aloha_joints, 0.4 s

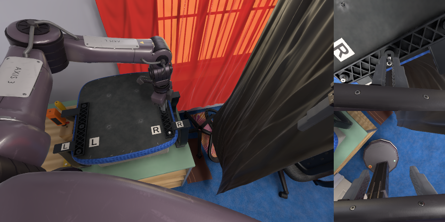R joints 5 141 35 131 -69 60 -12, 322 -219 607, 1 0 -100, -17 -99 -1, 69. L joints 93 34 -109 88 -70 5 49, 515 156 285, -1 -5 -100, 100 -10 0, 10. Torso joints 925. Base. Head 17 55. Camera 124 21 845, 55 17 -82, 29 -96 0
[1.628, 0.586, -1.907, 1.544, -1.226, 0.087, 0.863, 0.09, 0.094, 2.459, 0.611, 2.283, -1.196, 1.051, -0.210, 0.63, 0.925, 0.000, 0.000, 0.000, 0.296, 0.960]

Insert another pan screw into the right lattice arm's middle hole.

[1.596, 0.578, -1.916, 1.523, -1.198, 0.068, 0.851, 0.06, 0.095, 2.459, 0.611, 2.283, -1.196, 1.051, -0.210, 0.63, 0.925, 0.000, 0.000, 0.000, 0.296, 0.960]
